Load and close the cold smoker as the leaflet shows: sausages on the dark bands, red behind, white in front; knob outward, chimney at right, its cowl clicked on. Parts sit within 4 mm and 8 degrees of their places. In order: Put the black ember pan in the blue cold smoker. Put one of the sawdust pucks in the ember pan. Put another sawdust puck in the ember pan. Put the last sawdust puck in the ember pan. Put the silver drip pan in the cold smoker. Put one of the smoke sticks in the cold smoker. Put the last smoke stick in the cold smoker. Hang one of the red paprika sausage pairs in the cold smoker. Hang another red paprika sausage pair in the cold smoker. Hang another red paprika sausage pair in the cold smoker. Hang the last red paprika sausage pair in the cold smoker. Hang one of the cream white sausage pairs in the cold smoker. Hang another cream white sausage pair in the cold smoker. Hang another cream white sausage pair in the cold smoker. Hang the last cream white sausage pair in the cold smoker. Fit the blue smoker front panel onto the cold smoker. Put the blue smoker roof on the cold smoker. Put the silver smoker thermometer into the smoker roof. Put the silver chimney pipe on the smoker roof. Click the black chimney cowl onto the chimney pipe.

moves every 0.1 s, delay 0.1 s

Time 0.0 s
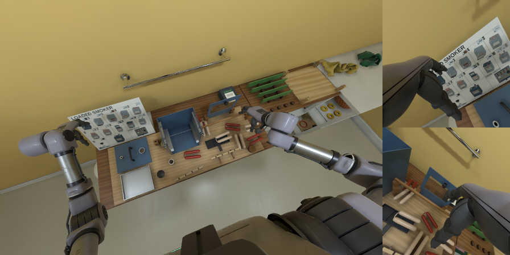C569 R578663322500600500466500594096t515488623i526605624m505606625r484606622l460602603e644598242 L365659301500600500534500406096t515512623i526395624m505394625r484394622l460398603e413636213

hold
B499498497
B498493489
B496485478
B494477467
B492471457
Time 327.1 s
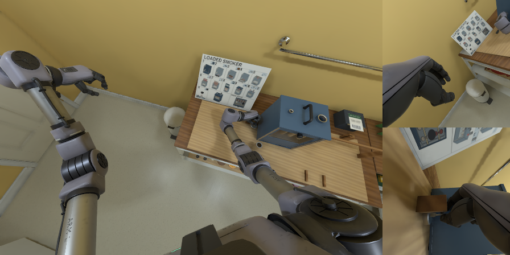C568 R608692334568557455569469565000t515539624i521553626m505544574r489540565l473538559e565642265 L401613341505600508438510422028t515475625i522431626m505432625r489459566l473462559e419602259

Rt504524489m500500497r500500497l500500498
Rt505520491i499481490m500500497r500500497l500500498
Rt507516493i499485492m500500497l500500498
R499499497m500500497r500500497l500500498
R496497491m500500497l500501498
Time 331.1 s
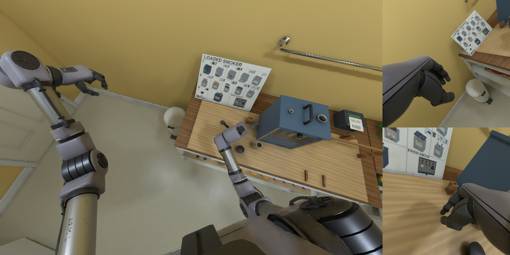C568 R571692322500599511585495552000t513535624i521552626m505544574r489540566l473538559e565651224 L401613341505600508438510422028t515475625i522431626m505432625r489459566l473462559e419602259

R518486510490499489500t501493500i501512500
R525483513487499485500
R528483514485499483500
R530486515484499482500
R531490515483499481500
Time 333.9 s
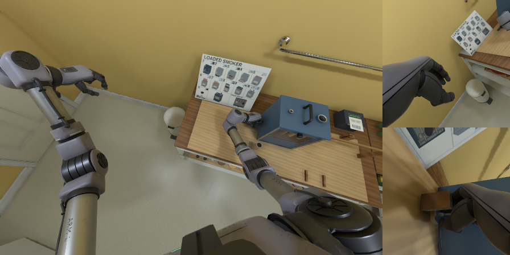C568 R610698333557572460574477564010t514528624i522564626m505544574r489540566l473538559e571645258 L401613341505600508438510422028t515475625i522431626m505432625r489459566l473462559e419602259

Rt501501501
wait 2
Rt502501500
Rt501501500i499495500
Ri499494500
Ri499493500
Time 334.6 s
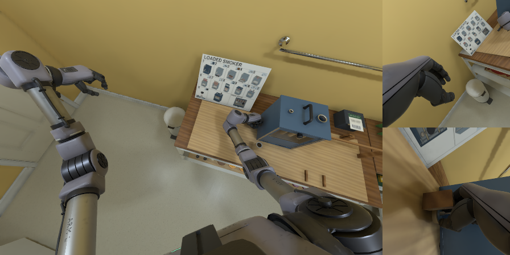C568 R610698333557572460574477564009t514529625i522562626m505544574r489540566l473538559e571645258 L401613341505600508438510422028t515475625i522431626m505432625r489459566l473462559e419602259

Ri499493500
Ri499492499
Rt501506499i499494498
Rt502511497i500491496m500500498r500500498l500500498
Rt502515496i499489495m500500497r500500497
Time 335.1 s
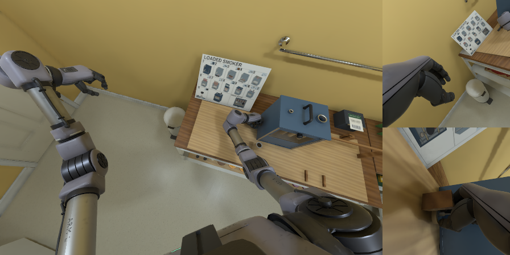C568 R610698333557572460574477564007t514528625i521557627m505544574r489540566l473538559e571645258 L401613341505600508438510422028t515475625i522431626m505432625r489459566l473462559e419602259

Rt502513496i499488495m500500497r500500497l500500497
Rm500500497r500500497
Rt502506499i499494498m500500497r500500497l500500498
Rt502507498i499493497m500500497r500500497l500500498
Rt502508498i499492497m500500497r500500497l500500498
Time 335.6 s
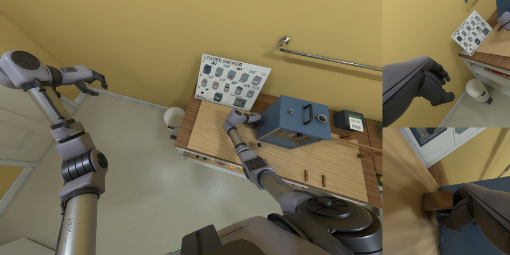C568 R610698333557572460574477564000t514534623i521553625m505544569r489540561l473538555e571645258 L401613341505600508438510422028t515475625i522431626m505432625r489459566l473462559e419602259

R499500497m500500497r500501497l500501498
R496498492m500500497l500501498
R494498485t502506499i500493498m500500497r500501498l500501498
R492498481t502503500i500496499m500501498r500501499
R488498479i500497499m500501500r500501501l500501500
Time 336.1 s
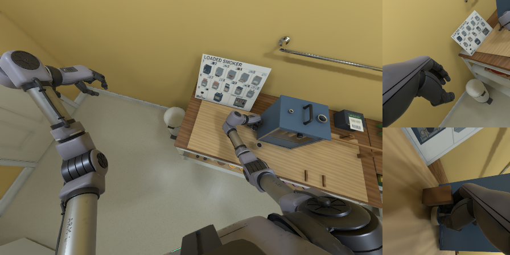C568 R608697329557572460574477564000t514534624i521553625m505544565r488541557l473539552e571646255 L401613341505600508438510422028t515475625i522431626m505432625r489459566l473462559e419602259

R481498479501500501500t501503499m500500502r500500502l500500501
R475498484503500504500m500499503r500500502l500500502
R471498494506500508500t501504499
R469498503509500510500i500497499r500500501
R468498506510500512500
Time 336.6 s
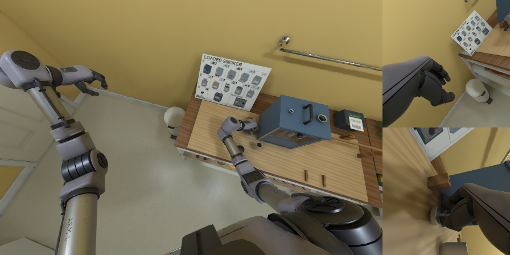C568 R596696321551579466575479562000t514533624i521553625m505544567r488542559l473539554e566649243 L401613341505600508438510422028t515475625i522431626m505432625r489459566l473462559e419602259

R470498505509500512500
R473497504509500512500m500500501
R477498503509500511500
R481498502509500510500
R484499502508500510500
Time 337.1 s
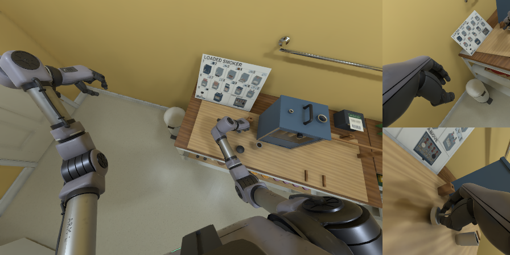C568 R581696324535592479579484560000t514534624i521553625m505544568r488542559l473539554e561650239 L401613341505600508438510422028t515475625i522431626m505432625r489459566l473462559e419602259

R487499501508500510500
R488499500508500509500t500503499r500499501
R488499500508500509500
R488499500507500510500
R488499500507500510500
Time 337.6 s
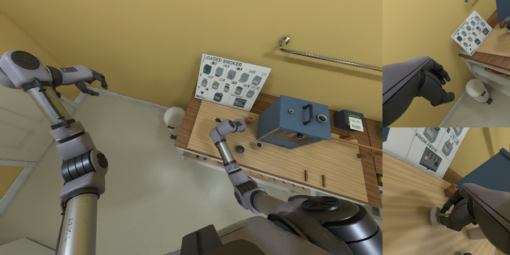C568 R572696325516599495581490557000t513534624i521553625m505544568r488541560l473539554e560651232 L401613341505600508438510422028t515475625i522431626m505432625r489459566l473462559e419602259

R489499500507500509500
R491500500506500507500
R494499501505500505500
R497499500
hold
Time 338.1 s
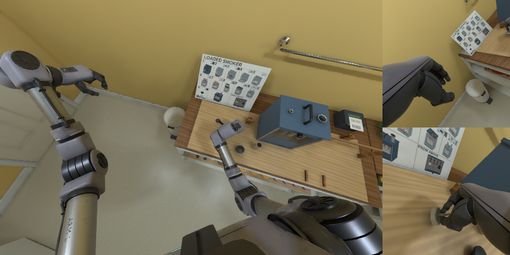C568 R567695326503600506582494556000t513534624i521553625m505544568r489541560l473539554e560651228 L401613341505600508438510422028t515475625i522431626m505432625r489459566l473462559e419602259

R500500500
hold
hold
R501501499503500504500
R502501499506500507500
R503501498507500508500
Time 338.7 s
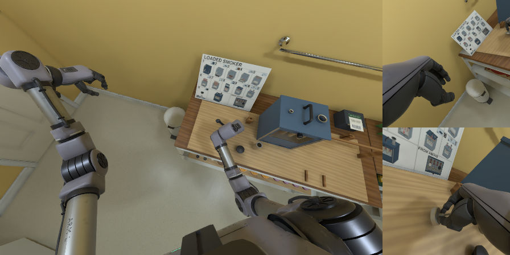C568 R567696326499600509583496556000t513534624i521553625m505544568r489541560l473539554e563651226 L401613341505600508438510422028t515475625i522431626m505432625r489459566l473462559e419602259

R502501498507500509500
R502501498507500509500
R503501498507500509500
R503501498508500509500
R502502498508500509500
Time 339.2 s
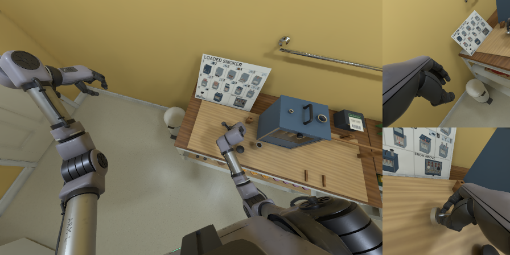C568 R568696325485597520583501556000t513534624i521553625m505544568r489541560l473539554e569650220 L401613341505600508438510422028t515475625i522431626m505432625r489459566l473462559e419602259

R502502498507500509500t501504499i500496498
R502502498507500509500
R502502499507500508500i500496499
R501502499507500508500
R501502499506500508500
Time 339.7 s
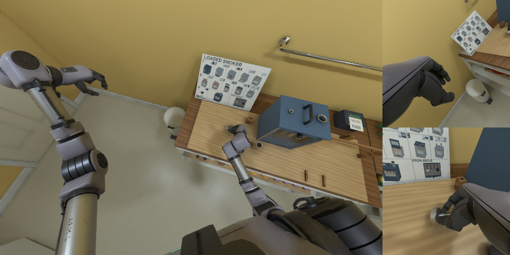C568 R568697325470589533582507556000t513534624i521553625m505544568r489541560l473539554e577649214 L401613341505600508438510422028t515475625i522431626m505432625r489459566l473462559e419602259

R502502499506500508500
R502503499507500508500
R502503498507500507500
R501503498506500507500
R501503499506500507500
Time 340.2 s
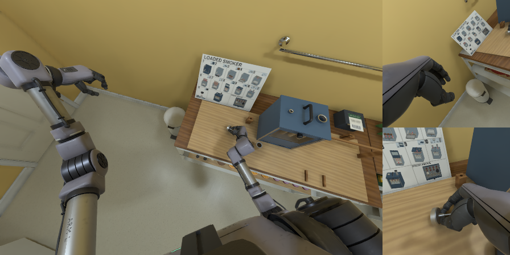C568 R568698325457579544581512558000t513534624i521553625m505544568r489541560l473539554e584646209 L401613341505600508438510422028t515475625i522431626m505432625r489459566l473462559e419602259

R502502499505500506500
R503502498504500505500
R503503498503500504500
R502503498502500503500
R502503498502500503500
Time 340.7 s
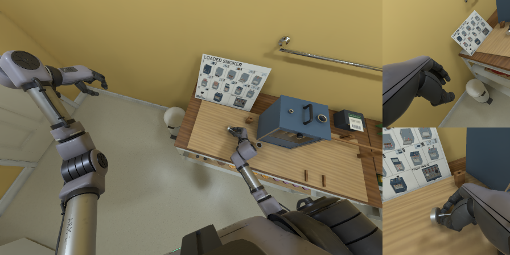C568 R569699324450571550580515559000t513534624i521553625m505544568r489541560l473539554e588645207 L401613341505600508438510422028t515475625i522431626m505432625r489459566l473462559e419602259

R502503498502500502500
hold
hold
R500500500
hold
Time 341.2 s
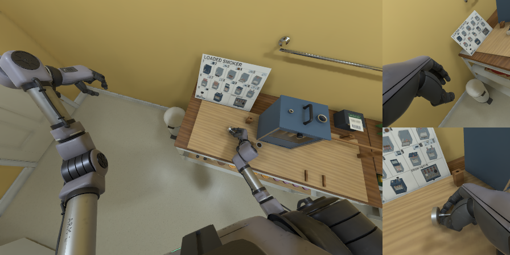C568 R570700324448568552579515559000t513534624i521553625m505544568r489541560l473539554e589644206 L401613341505600508438510422028t515475625i522431626m505432625r489459566l473462559e419602259

hold
hold
Rt501502500i500498499
Rt500499500i500499500
Ri500501500
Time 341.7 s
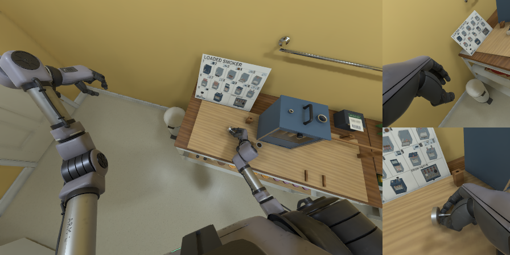C568 R570700323448568552579515559000t513533624i521553625m505544568r489541560l473539554e589644206 L401613341505600508438510422028t515475625i522431626m505432625r489459566l473462559e419602259

Ri500501500
Rt500499500i500502500
hold
Rt500495500i500505500
Rt501493500i501510500m500500503r500499503l500499503
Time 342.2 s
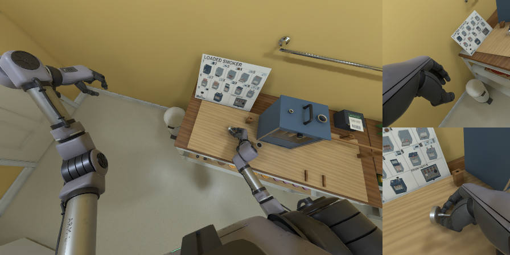C568 R570700323448568551579515559003t513532624i521555626m505544568r489541560l473539554e589644206 L401613341505600508438510422028t515475625i522431626m505432625r489459566l473462559e419602259

Rm500500505r500499504l500499504
Rt502498500m500500505r500500504l500499504
Rt501501500i500502500r500500503
hold
R502494498m500500501l500500501
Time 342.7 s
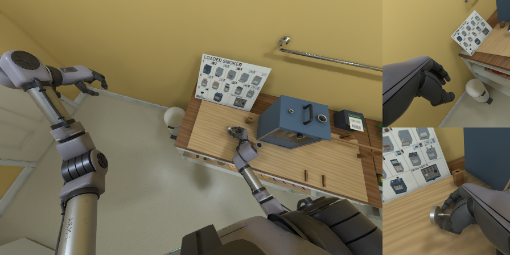C568 R570700323448568551579515559013t515526624i522565626m505543573r489540565l473538559e589644206 L401613341505600508438510422028t515475625i522431626m505432625r489459566l473462559e419602259

R505485495
R508477493
R508473492
R508474493
R506480494
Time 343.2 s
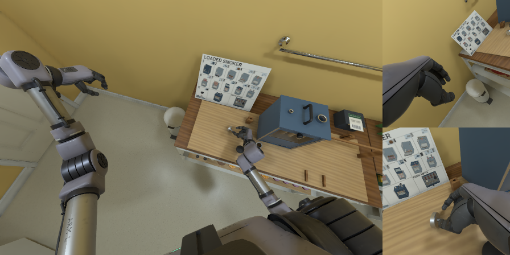C568 R573690320448568551579515559012t515527624i522565626m505543574r489540566l473538559e595641203 L401613341505600508438510422028t515475625i522431626m505432625r489459566l473462559e419602259

R504486496
hold
hold
hold
hold
hold
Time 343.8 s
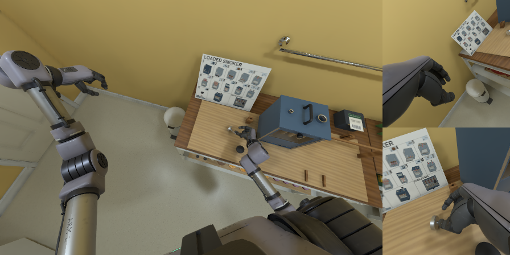C568 R574685319448568551579515559012t515527624i522565626m505543574r489540566l473538559e601638201 L401613341505600508438510422028t515475625i522431626m505432625r489459566l473462559e419602259

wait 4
R498499502497500497500t500496500i500504500
R496498504493500492500t500493500i501508500
R493497507488499488500t500490500i501510500
R492497508485499484500t500489500i501511500
R491497509483499483500t500489500i501511500
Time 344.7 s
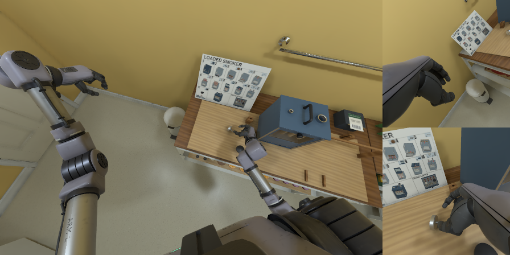C568 R573685320456578544580513558023t515520624i523573626m505543574r489540566l473538559e595641205 L401613341505600508438510422028t515475625i522431626m505432625r489459566l473462559e419602259

R489497509482499482500t500492500i501508500
R489497510482498482500
R489497510482498481500
R490498510482499481500
R489498509482499481500
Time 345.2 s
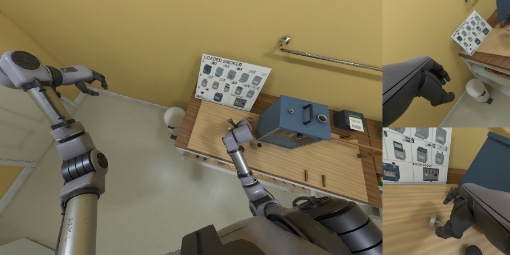C568 R569684324487598512582504557040t515509624i524584626m505543574r489540566l473538559e567651227 L401613341505600509438510422028t515475625i522431626m505432625r489459566l473462559e419602259

R489498510482499482500
R489499510482499481500
R489499510482499481500
R489500509482499481500
R490500509483499482500
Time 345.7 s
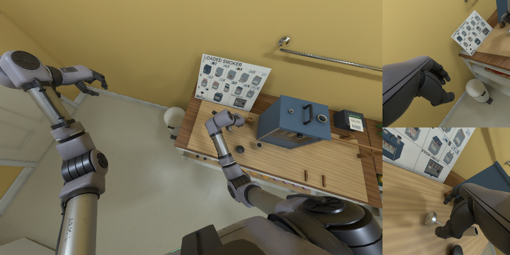C568 R564683328521595479581495559040t515509624i524584626m505543574r489540566l473538559e549648246 L401613341505600509438510422028t515475625i522431626m505432625r489459566l473462559e419602259

R490501509483499482500
R490501510482498482500
R490501509482498483500
R491501508484499484500
R493501506487499486500
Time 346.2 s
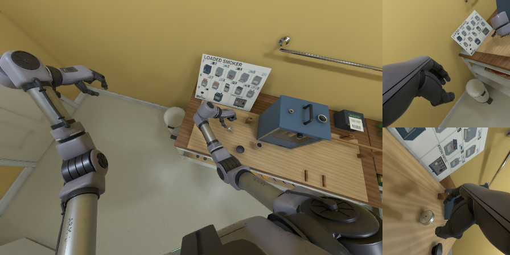C568 R560682332550572452577489564040t515509624i524584626m505543574r489540566l473538559e539639264 L401613341505600509438510422028t515475625i522431626m505432625r489459566l473462559e419602259

R495501504490499490500
R497501502493499494500
R498501502497500497500
hold
hold
